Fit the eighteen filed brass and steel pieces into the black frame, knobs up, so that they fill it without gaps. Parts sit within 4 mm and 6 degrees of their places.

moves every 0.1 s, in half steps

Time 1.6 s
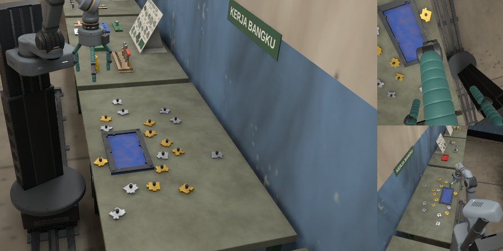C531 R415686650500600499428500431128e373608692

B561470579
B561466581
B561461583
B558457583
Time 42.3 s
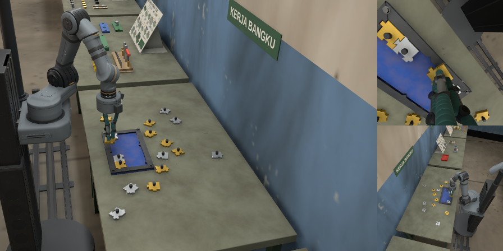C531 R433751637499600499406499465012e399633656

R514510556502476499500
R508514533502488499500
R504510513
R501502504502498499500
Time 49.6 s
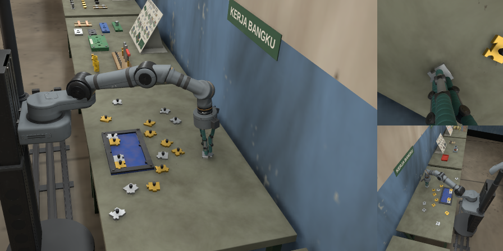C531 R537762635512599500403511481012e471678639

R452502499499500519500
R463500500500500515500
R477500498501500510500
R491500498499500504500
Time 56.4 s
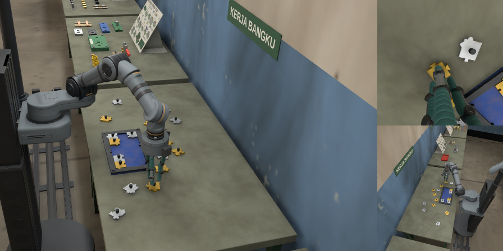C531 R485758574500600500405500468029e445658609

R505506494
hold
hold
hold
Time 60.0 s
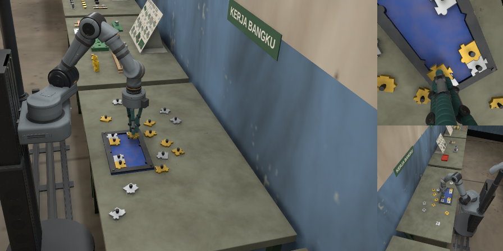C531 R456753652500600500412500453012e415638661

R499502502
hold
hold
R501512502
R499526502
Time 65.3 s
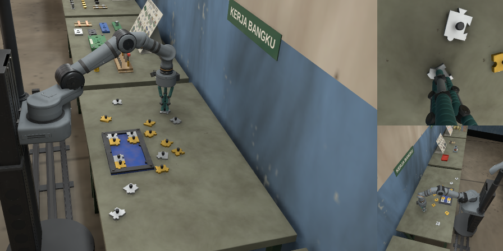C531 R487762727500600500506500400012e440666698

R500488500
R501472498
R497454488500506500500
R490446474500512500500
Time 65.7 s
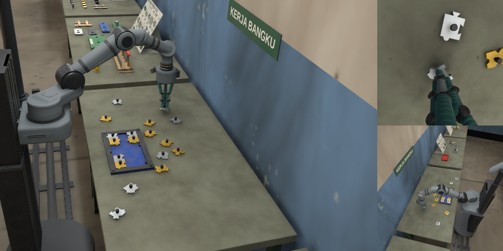C531 R486756725500600500503500400012e439663697

R483458447500520500500
R475478420501526502500
R467492401499534502500e466460454
R463496392498540501500
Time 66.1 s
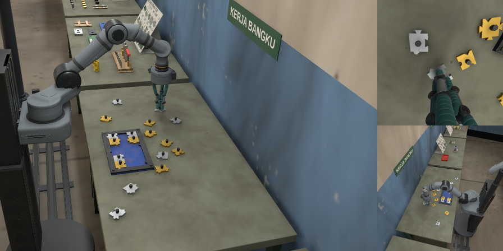C531 R481751707500600501481501402012e432653688

R460498389498544501500
R461498386497548503500
R462500384497550503500
R463500386499550502500
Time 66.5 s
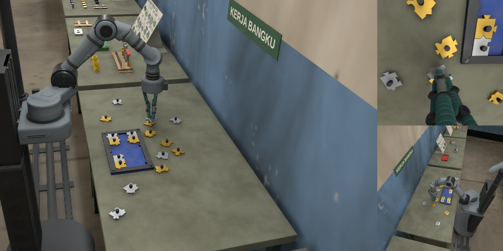C531 R473751685501600501452501412012e424645676

R461500388498548501500
R463500386496548501500
R464500390499544502500
R468500395499540502500
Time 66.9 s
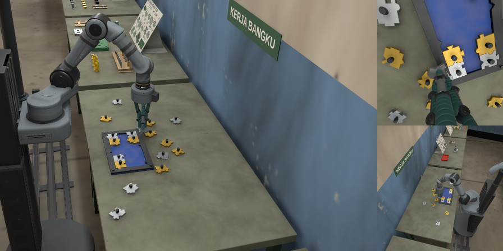C531 R464751658501600501422501438012e419640664

R471502406499532502500
R475504422498524501500
R484510446498516501500
R489512470498510501500
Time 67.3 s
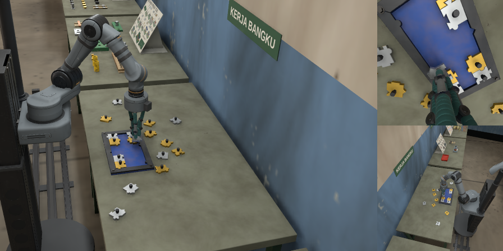C531 R460753643500600501413501451012e418639656

R496510487
R499502496498502501500
hold
hold
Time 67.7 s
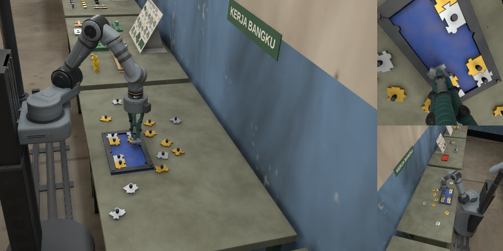C531 R459754642500600500412500453012e418639655

R500514500
R500526500
R501528502
R501522502
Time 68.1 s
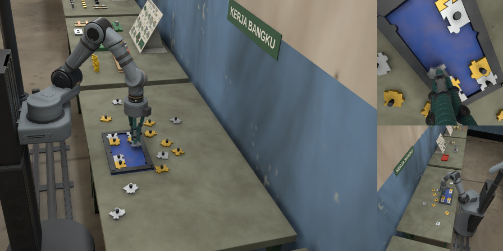C531 R460759643500600500412500453012e421641655

R498518501
R500516500502498499500
R500510500e500512500
R500504500500500500500e496508501
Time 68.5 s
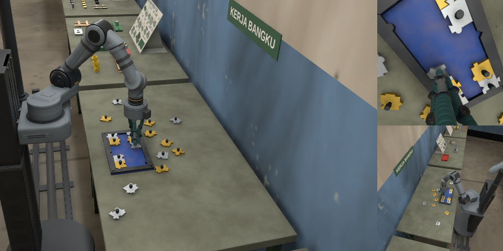C531 R459761643500600500412500452012e422643654

hold
hold
R500504500500500500517
hold
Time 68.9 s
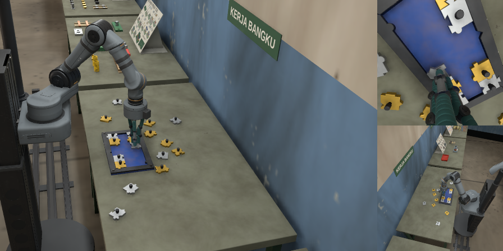C531 R459761643500600500412500452015e422643654

hold
hold
hold
hold
R500498500
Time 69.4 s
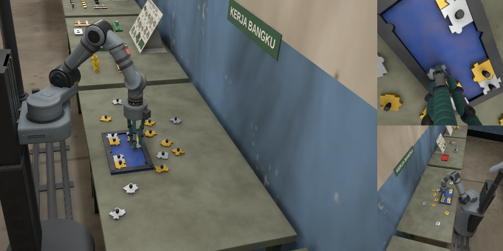C531 R459762643500600500412500452029e422643654

R500488500
R501476504500502500500
R505470524500510500500
R509470545501520502500
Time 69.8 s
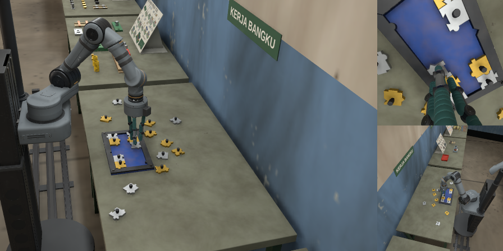C531 R460757645501600500411501455029e420641656

R514482571499534502500
R519494588498546501500
R521500602500556500500
R523500608500562500500
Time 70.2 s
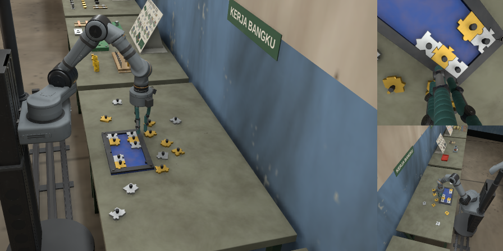C531 R464755663500600500401500486029e419642666

R523500608500562500500
R521500602499558498500
R520504590501548498500
R516510577501538498500
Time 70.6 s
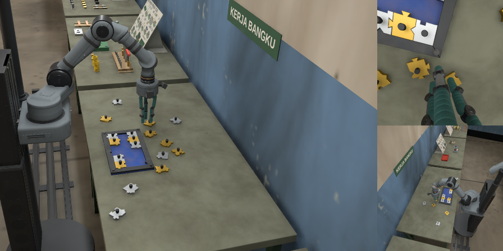C531 R468755685500600499404500528029e421646677

R511514551502526499500
R506516527502514499500
R503510510502506499500
hold
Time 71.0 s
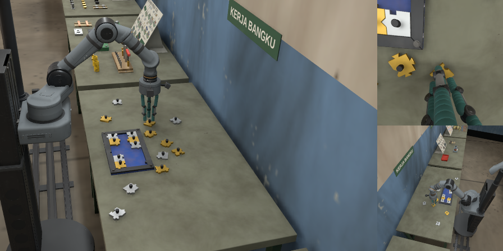C531 R469758693499600500408500540029e423649681

hold
hold
R504502505
R506506513
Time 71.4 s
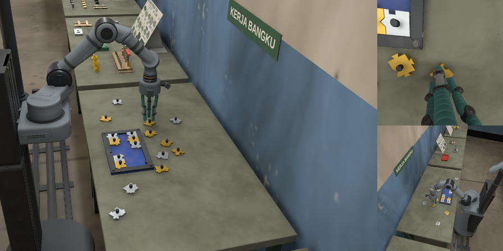C531 R470758693500600500409500541029e424649681

R505512511
R501516504499500498494
R500518500
R499520498500500500473
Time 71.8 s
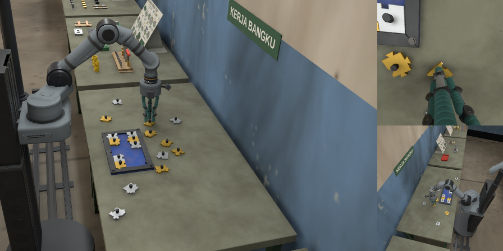C531 R470761695500600500409500541023e425651683

R500514500
hold
hold
hold
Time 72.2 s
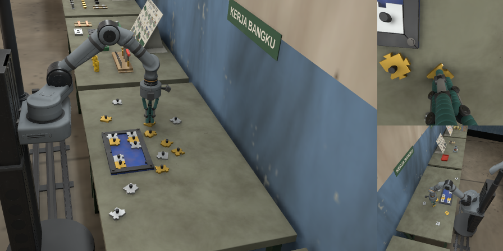C531 R470763695500600500409500541012e426652683

hold
R500496500
R500484500
R499470498500496500500
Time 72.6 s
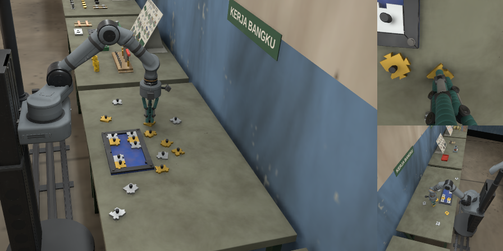C531 R470762695500600500409500541012e425652683

R497454484500480500500
R496446466500462500500
R494458443502444499500
R492478427501430502500
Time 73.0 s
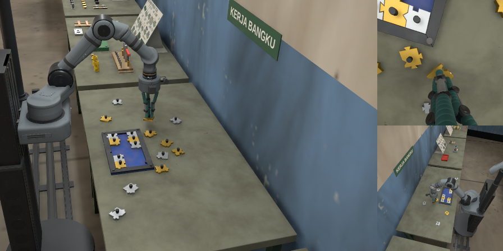C531 R469752688501600500401501515012e421645678

R490494424501424502500e497490461
R492498429501424502500
R489500434500424500500
R491498434498422501500
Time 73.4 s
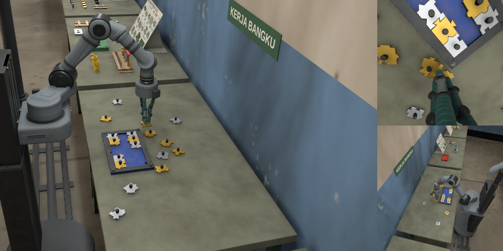C531 R468751672500600501409501459012e420642670

R493500433500422500500
R493500433500422500500
R491500434500422500500
R491498432500422500500
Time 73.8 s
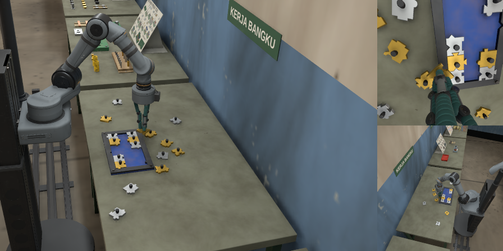C531 R466751657501600500447501415012e421639662

R491498432500424500500
R492500429500424500500
R490502424499424502500
R490506424498428501500
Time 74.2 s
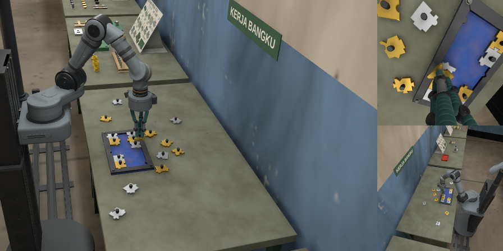C531 R464751641500600500502500400012e422638654

R494510442500446500500
R496512464500468500500
R497508484498484501500
hold
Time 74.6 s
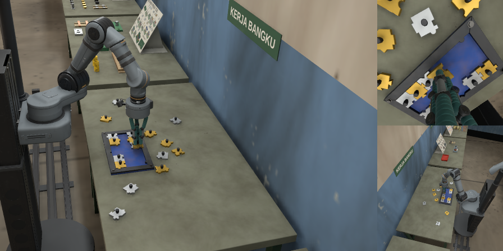C531 R463754632500600500530500405012e424638648

R499500502500500500500
hold
hold
R499504498
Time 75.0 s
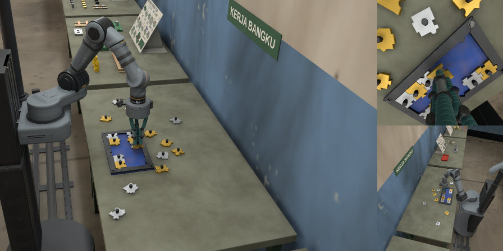C531 R463754632500600500530500405012e424638648

R499510496
R499516496
R499518498
R498518501
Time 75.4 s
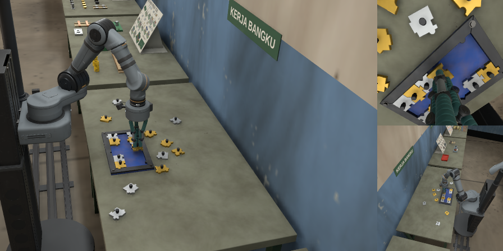C531 R463757632500600500530500405012e426640647

R498518501
R500516500
R500514500
R500510500
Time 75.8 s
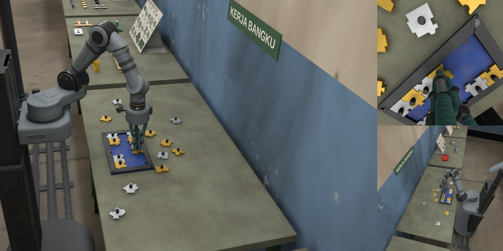C531 R463761632500600500530500405012e428641646

hold
hold
R500500500500500500517
hold
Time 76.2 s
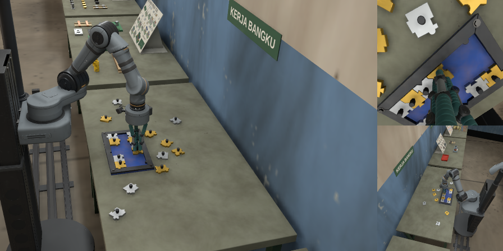C531 R463761632500600500530500405012e428642646

hold
hold
hold
hold
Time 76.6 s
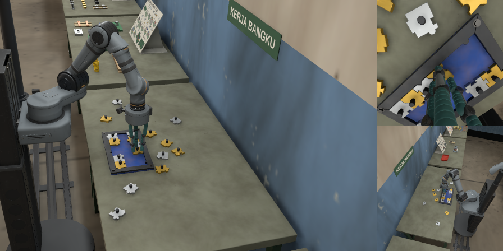C531 R463761632500600500530500405029e428642646

R500494500
R500480500
R508472512500498500500
R521470536
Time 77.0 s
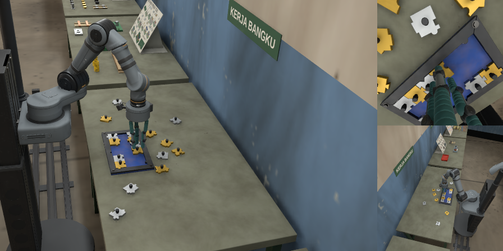C531 R464757634500600500530500405029e426640647

R532478561500496500500
R544490579500494500500
R551498591500494500500
R556500600500494500500
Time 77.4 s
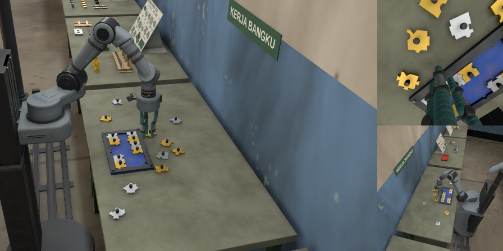C531 R474755652500600499534500406029e429641656

R557500604500492500500e528526554
R558500606502490499500e528532554
R558500606502492499500
R560500608501492498500
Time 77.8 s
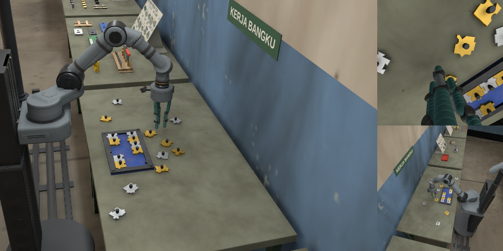C531 R486755675499600499540500408029e436648668

R561502603501492498500
R559502602501492498500
R554502593503494497500
R546506580503494497500
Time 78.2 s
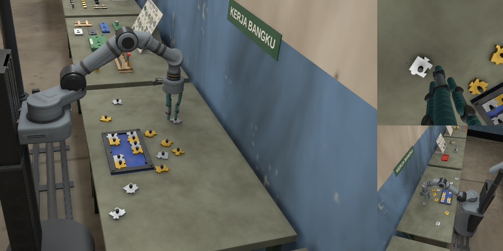C531 R496755694499600499544499410029e445657679

R536512558
R523516537502498499500
R513514517
hold
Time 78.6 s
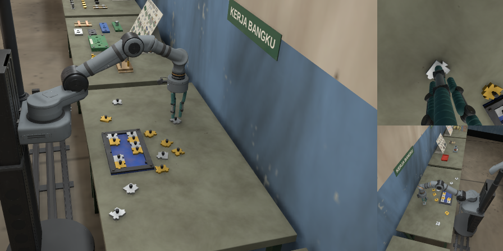C531 R501758704499600499546500411029e450664684

hold
hold
hold
R501510504
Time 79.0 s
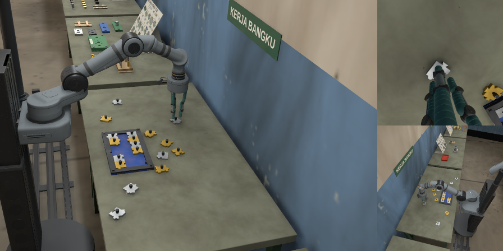C531 R501758704500600500546500411029e450664684

R502518506500500500494
R501522504
R501520502501498498471
R500512500
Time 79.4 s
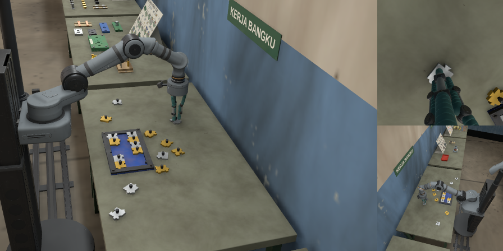C531 R502762705500600500547500412013e450666684

R500504500500500500500
R500500500
hold
hold
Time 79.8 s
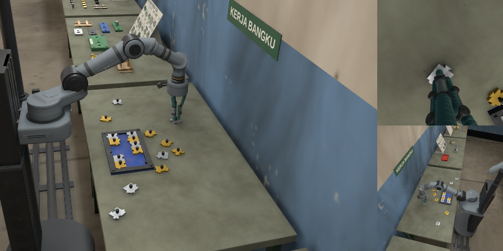C531 R502762705500600500546500411012e450666684

R500498500
R500488500
R499472498
R494454487500502500500
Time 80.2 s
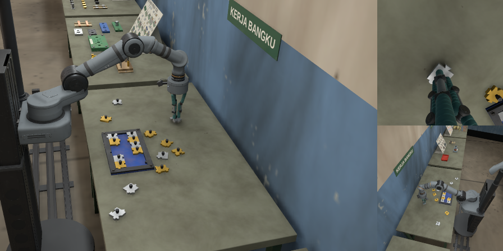C531 R501759704500600500546500411012e450665684

R488446472500504500500
R478458446500506500500
R465478423501508502500
R458492406501510502500
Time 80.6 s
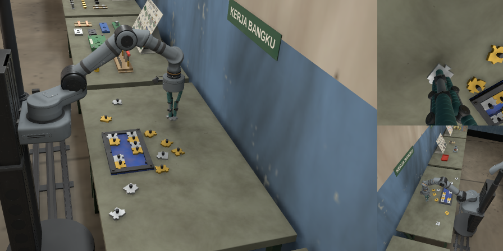C531 R496751691501600501542501409012e444655678

R453496395499512502500e461464453
R452498391499514502500
R449500390498514501500
R451500387496514501500
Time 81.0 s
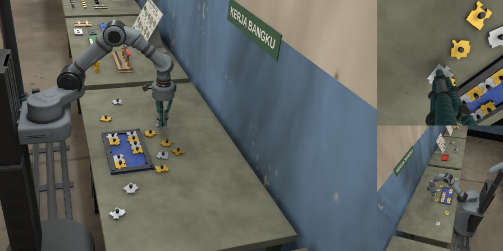C531 R486751667501600501532501405012e436647666

R451500389499516502500
R453498389499516502500
R453500389499514502500
R454500392499512502500
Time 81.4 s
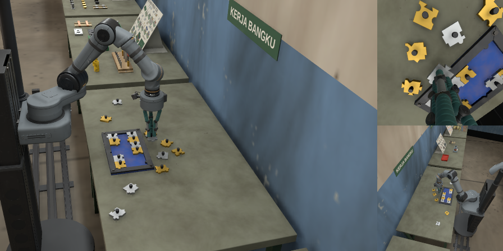C531 R475751643501600501522501402012e430642654

R456500398499512502500
R461502409498510501500
R467504422498508501500
R477510448
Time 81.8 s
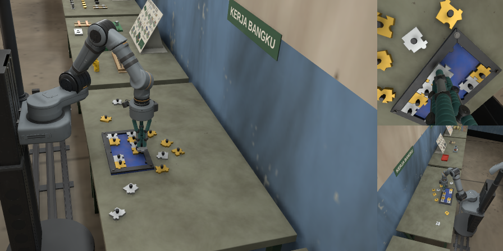C531 R467752624501600500515500401012e427639644

R487514470499502502500
R496510487
hold
R500498500499500498500
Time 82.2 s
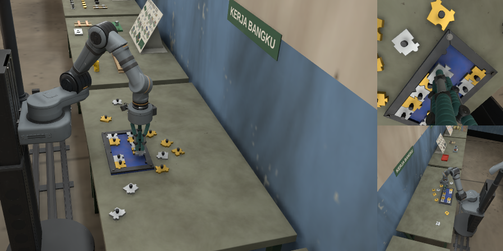C531 R466754622500600500514500401012e428640642

hold
hold
R499504498
R497508497
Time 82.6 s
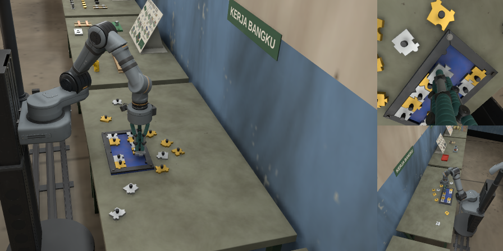C531 R466755621500600500514500401012e428640642

R497514497
R499518498
R500520500
R500518500
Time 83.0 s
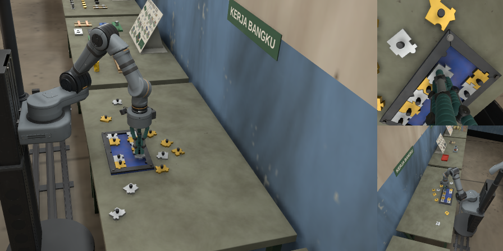C531 R466759621500600500514500401012e429642640

R500516500
R498516501
hold
R500502500
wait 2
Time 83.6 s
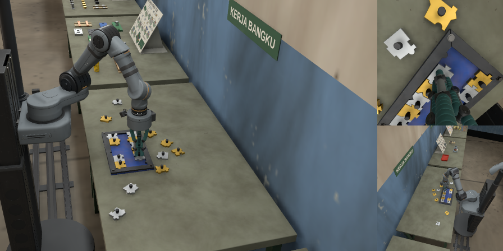C531 R466761621500600500514500401012e431643640

R500504500500500500517
hold
hold
hold
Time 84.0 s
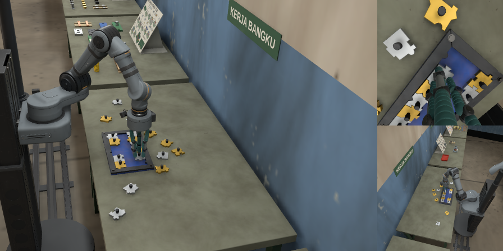C531 R466762621500600500514500401029e431643639

hold
hold
R500492500
R500482500
